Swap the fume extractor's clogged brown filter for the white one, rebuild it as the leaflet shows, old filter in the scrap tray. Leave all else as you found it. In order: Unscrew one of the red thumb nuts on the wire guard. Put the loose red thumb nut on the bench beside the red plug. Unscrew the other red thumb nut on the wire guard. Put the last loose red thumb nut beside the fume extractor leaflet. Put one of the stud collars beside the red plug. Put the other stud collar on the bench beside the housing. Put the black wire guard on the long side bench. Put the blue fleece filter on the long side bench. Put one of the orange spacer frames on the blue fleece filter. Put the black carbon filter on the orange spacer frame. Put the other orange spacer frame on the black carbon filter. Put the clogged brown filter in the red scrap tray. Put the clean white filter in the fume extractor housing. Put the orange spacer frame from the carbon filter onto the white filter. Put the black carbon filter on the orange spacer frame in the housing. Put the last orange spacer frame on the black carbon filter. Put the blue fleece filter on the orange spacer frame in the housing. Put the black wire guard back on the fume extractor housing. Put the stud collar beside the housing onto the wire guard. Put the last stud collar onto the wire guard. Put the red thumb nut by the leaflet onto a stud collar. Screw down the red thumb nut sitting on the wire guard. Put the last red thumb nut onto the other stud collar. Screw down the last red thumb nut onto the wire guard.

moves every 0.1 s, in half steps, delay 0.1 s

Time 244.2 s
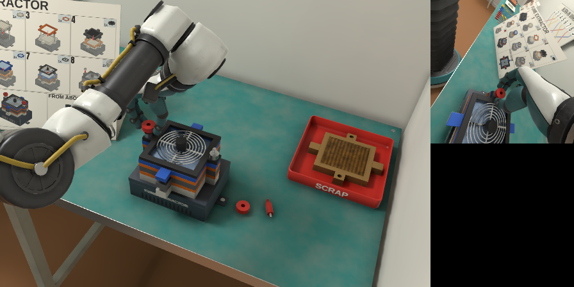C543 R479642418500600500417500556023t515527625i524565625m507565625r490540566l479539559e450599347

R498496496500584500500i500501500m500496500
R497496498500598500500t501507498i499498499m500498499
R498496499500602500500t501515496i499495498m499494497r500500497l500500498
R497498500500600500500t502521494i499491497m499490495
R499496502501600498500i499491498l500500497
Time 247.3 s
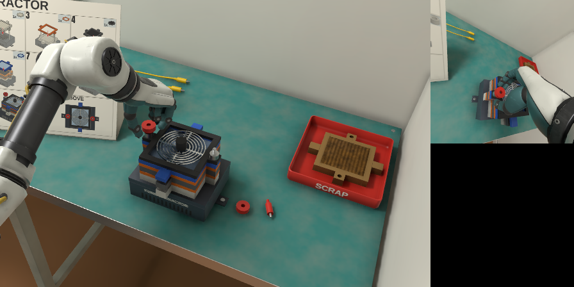C543 R480642417500600499565501576034t515523624i524572625m507571626r490541559l478540554e430615330

R495492504502392501500r500500503l500500502
R495494504504394501500r500500502
R496492502504398501500r500500502l500500502
R496492502503400502500t500504500i500495500m500495500r500499503l501499503
R498492503502396501500m500494500
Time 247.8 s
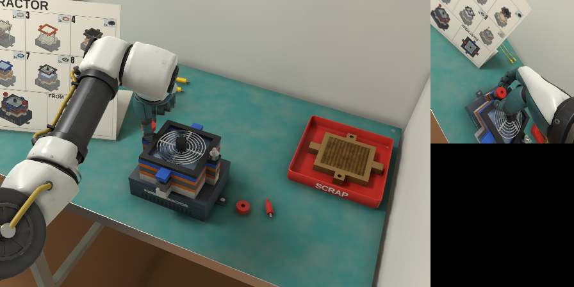C543 R479642417501600499481501598034t515522624i523571625m507572626r490541564l478540557e448601325

R498494503502392501500t500504500i500495500m500494500
R496494502502406501500t500504501i500499500m500499500
R494494501502434501500t500503500
R496494499502484501500t500504500
R497494498500532500500t500505498i500497499m500496498
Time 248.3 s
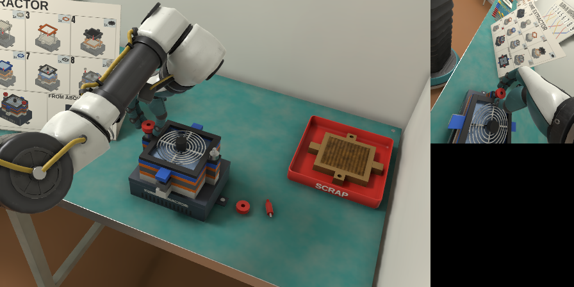C543 R479642418500600500417500556025t515527625i523567626m507567626r490540566l479539559e450599347

R498496496500572500500t500513496i499493498m499492497r500501498l500501498
R497496498500592500500t501519494i499490497m499489496r500500497l501500497
R497496500500600500500t502518495i499491498
R497496500501602498500t502517495r500500497l501500497
R497496500501600498500r500500497
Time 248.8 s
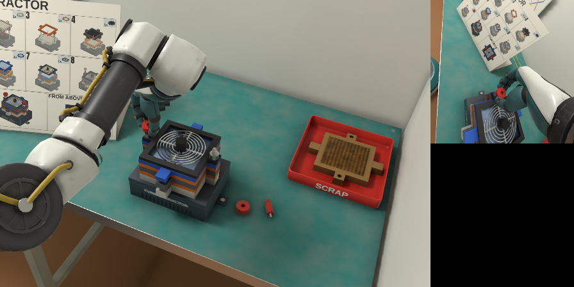C543 R479642418500600499459501591019t515530624i523564625m506565625r490540563l479539557e450600330

R497496500501598498500m500490496l500500498
R499496502501600498500r500500497l500500498
R499496502501602498500
R499496502501608498500
R499496502498612499500r500501498l500501498
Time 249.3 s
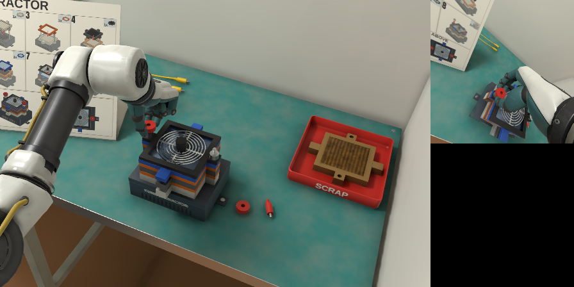C543 R479642418500600500542500591019t515530624i524564625m507565625r491540559l479539554e437610324

R500496500498618499500
R500496500498620499500
R498496499498622499500r499501499l500501499
R498496499498600499500t500511497i499495498m500494498
R498496499497546498500t500502500i500499500m500499500r500500501l500500501
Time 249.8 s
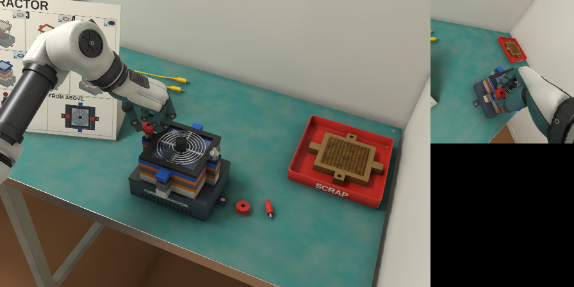C543 R479642418499600501599501514019t516530624i524564625m507565625r490541557l479540552e415620349

R500496497498484499500t500498500i500502500m500502500r501499501l500499501
R498496496498428499500t501497500i500504500m500504500
R498496496500394500500t500494500i500507500m500507500r500500501l500499501
R498496499500380500500t499494500m500505500r499500503l501499502
R497496500500376500500t499496500l501499505
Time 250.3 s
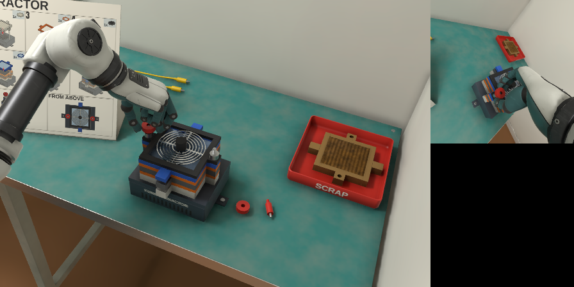C543 R479642418500600500595500530027t516526624i524567625m507569625r491541558l478540552e417620345

R496496502502382501500
R496496502502386501500r500500502
R496496502502392501500r500500502l500500502
R496496502502394501500r500500502
R496494502503398502500r500500502l500500502
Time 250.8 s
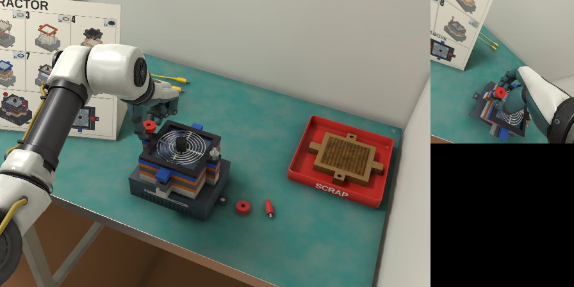C543 R479642418501600499527501596034t516522624i524571625m507571625r490540562l479539557e440607323

R499494502503400502500r500500502
R499494502502400501500t500505500i500495500m500496500r500500503
R499494502502396501500
R496494502500394503500i500495500m500496500
R495494504500414503500t499504500i500495500m500496500
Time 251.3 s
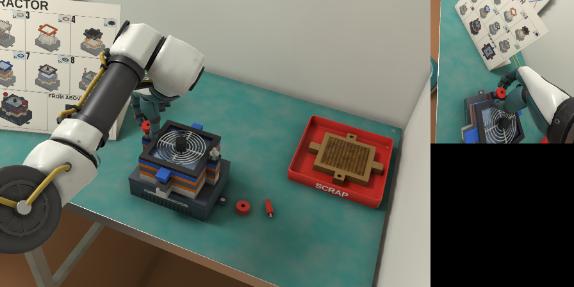C543 R480642417501600499445501583028t516525624i524568625m507569625r490540566l479539559e450599334

R493494503500446500500t499504500i500495500m500495500
R496496499500498500500t499499500i500495500
R497496498500544500500i500499500m500495500
R498496496500578500500m500495500
R500496497500596500500t501510498i499496499m499497499r500500499
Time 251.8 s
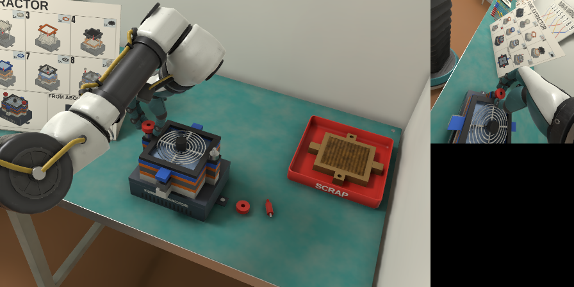C543 R479642418500600500424500565023t515525625i524563626m507564625r490540566l479539559e450599343

R500498497500604500500t502517496i499492498m499494497r500500497l500501498
R498498499501602498500t502522494i498489497m499490495l501500497
R497498500501600498500t501519494i498489496m499489495r500500497l501501497
R499498502501600498500i498488496m499488495r500500497l501501497
R500498500501600498500r500500497
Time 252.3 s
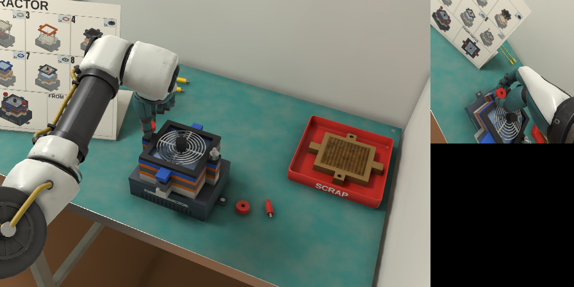C543 R479642418500600499497501600018t515530624i524562626m506565626r490540563l479539557e446602323

R500496500501604498500r500500497l500500498
R500498500500608500500r500500497l500500498
R500498500498614499500t501515496i498491497m500490496l500500498
R500496497498618499500t501512497i498492498m500491497r500501497l500501498
R500496497497622498500t500515496l500501498
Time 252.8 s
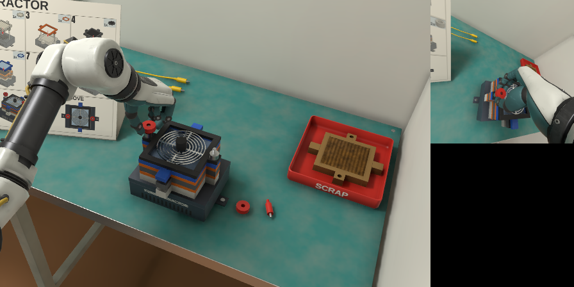C543 R479642418499600501576500564018t515530624i524562625m506564625r490540559l479540553e426617334

R500498497497620498500t501517495i498490497m500490496
R497496498497590498500t500519494i498489496m499489496r499501499l500501499
R498496496498548499500
Ri498489496
Rr500501499
